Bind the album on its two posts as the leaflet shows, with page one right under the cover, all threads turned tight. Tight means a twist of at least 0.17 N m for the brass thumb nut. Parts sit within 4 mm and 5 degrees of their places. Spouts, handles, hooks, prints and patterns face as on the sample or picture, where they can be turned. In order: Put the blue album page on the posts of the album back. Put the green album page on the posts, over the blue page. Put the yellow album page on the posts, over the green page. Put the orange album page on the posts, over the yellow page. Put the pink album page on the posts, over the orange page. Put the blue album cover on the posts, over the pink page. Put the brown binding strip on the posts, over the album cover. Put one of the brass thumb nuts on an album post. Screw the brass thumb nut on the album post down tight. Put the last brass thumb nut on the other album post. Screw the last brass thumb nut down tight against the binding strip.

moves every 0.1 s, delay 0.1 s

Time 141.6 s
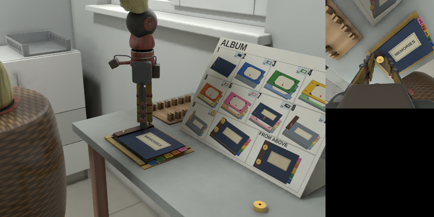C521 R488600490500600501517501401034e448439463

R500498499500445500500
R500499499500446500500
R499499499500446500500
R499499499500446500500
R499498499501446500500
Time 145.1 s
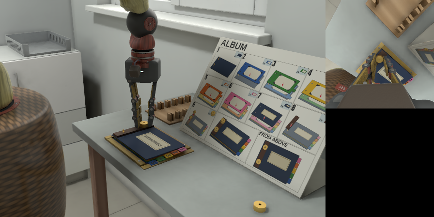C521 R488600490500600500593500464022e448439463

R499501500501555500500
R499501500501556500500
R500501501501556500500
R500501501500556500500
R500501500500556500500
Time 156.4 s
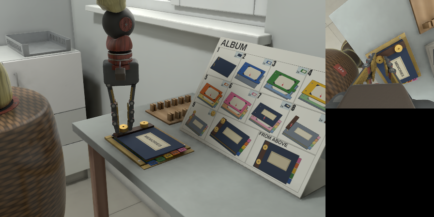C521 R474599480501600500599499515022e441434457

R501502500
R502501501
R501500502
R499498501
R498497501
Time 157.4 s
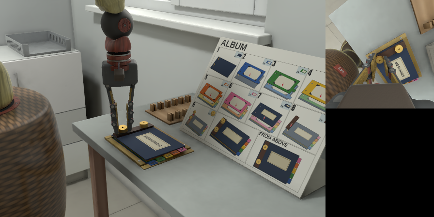C521 R474600480501600501599499515022e440434457

R501499496
R502499497
R503499498
R504499499
R503499501
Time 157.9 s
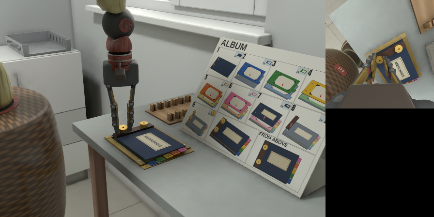C521 R474600479500600500599500515022e441434457

hold
R501499500
R500499498
R499500498
R500501498
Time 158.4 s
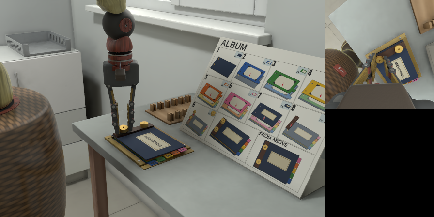C521 R474600480501600500599499514022e441434457

R500501499
hold
hold
R500499498500522500500
R500499498500545500500
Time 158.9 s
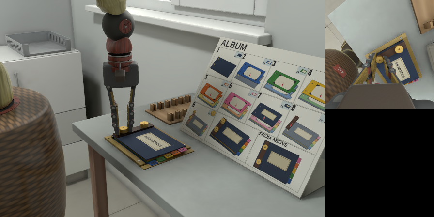C521 R474601480501600500600499504022e441435458

R500500498500556500500
R500500498500557500500
R500500498500557500500
R500500498500557500500
R500500499500557500500
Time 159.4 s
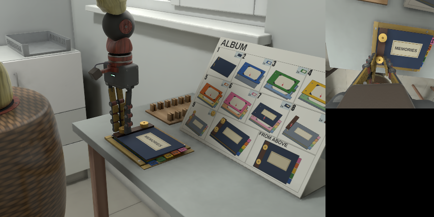C521 R474601480501600500556500417022e441435458

R500500499500557500500
R500500499500557500500
R500500499500557499500
R500500499500557499500
R500500499500557500500
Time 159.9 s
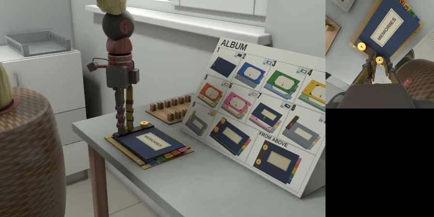C521 R474601480501600500458500409022e441435458

R500500499500557500500
R500500499500557499500
R500500499500557499500
R500500499500557499500
R500500499500557499500
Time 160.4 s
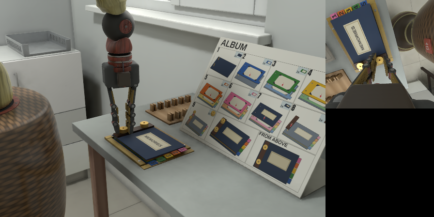C521 R474601480501600500401500488022e441435458

R500501499500557499512
R500501499500557499500
R500501499500553499500
R500500499500534499500
hold
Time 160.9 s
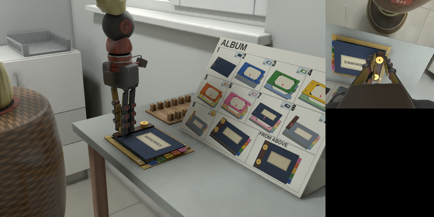C521 R474601480501600500429501571027e441435457

R500499499500502500500
hold
hold
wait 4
R499498498
hold
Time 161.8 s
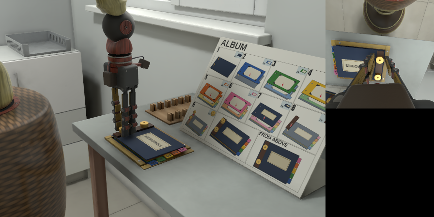C521 R474601479501600500430501572034e441435457

hold
hold
R500498500500478500500
R500498500500456500500
R501497500501446500500
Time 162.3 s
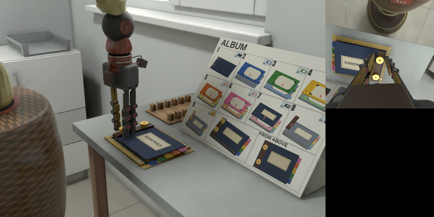C521 R474601480501600499412501548034e440435457

R501497499501446500500
R500497499500446500500
R499498499500446500500
R499499500500445500500
R500499499500445500500
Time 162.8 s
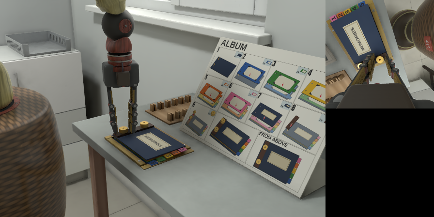C521 R474600480501600500411501454034e440435457

R500499499500445500500
R499499499500446500500
R499499499500446500500
R499498499500445500500
R500498499500445500500
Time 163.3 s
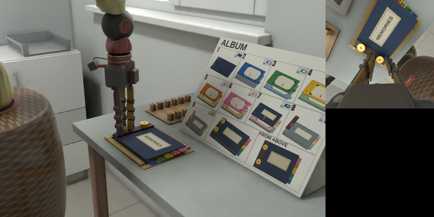C521 R474600480501600501489501401034e440435457

R499499499499446500500
R499499499499446500500
R499499499500445500500
R500499499500445501500
R500499498500446500500
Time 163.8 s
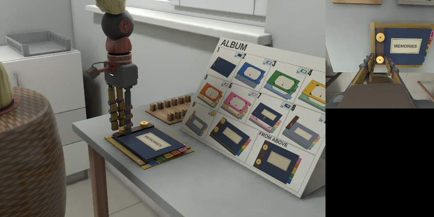C521 R474600480501600500577500436034e441435457

R500498499500446500500
R499498499500445500500
R499499499500445500500
R499499499500446500500
R500499499500446500500
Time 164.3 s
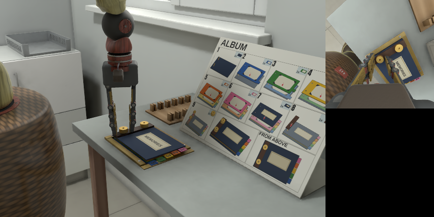C521 R474600480501600500596499528034e441435457

R500498499500445500500
R500499498500445500500
R500499499500446500500
R500499499500446500500
R500498499500445500466
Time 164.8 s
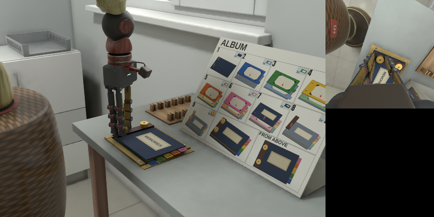C521 R474601480501600500530500596034e441435458

R500498499500445500500
R500498499500449500500
R500498499500467500500
hold
R500499499
